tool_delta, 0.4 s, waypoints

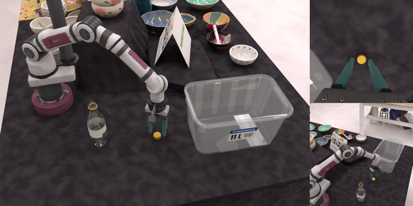R -2 935 811, 0 100 0, -95 0 32, 44. Camera 966, -1 69 72, 100 1 0

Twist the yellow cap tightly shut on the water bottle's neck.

R500500515500500500500
